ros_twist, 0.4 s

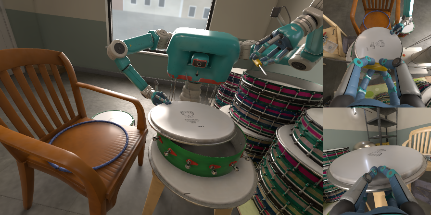R 442 -156 628, 73 68 7, 46 -42 -78, 3, tips 0 -8 128, 11 0 126, 0 8 123, -11 0 120. L 567 127 911, 1 -63 -77, -72 -54 44, 18, tips 0 15 122, 15 0 122, 0 -16 122, -16 0 122. Camera 1123 -128 959, -88 -7 -46, -14 98 11

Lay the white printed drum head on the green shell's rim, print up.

right_twist: {linear: {x: 0.000, y: 0.000, z: 0.000}, angular: {x: -0.01, y: 0.00, z: -0.01}}
right_gripper: {position: 0.002}
right_thumb: {thumb_x: 0.000, thumb_y: -0.038, thumb_z: 0.015}
right_index: {index_x: 0.027, index_y: 0.003, index_z: 0.008}
right_middle: {middle_x: 0.000, middle_y: 0.020, middle_z: 0.009}
right_ring: {ring_x: -0.028, ring_y: 0.000, ring_z: 0.015}
left_twist: {linear: {x: 0.000, y: 0.000, z: 0.000}, angular: {x: 0.00, y: 0.00, z: 0.00}}
left_gripper: {position: 0.003}
left_thumb: {thumb_x: 0.000, thumb_y: 0.000, thumb_z: 0.000}
left_index: {index_x: 0.000, index_y: 0.000, index_z: 0.000}
left_middle: {middle_x: 0.000, middle_y: 0.000, middle_z: 0.000}
left_ring: {ring_x: 0.000, ring_y: 0.003, ring_z: 0.000}
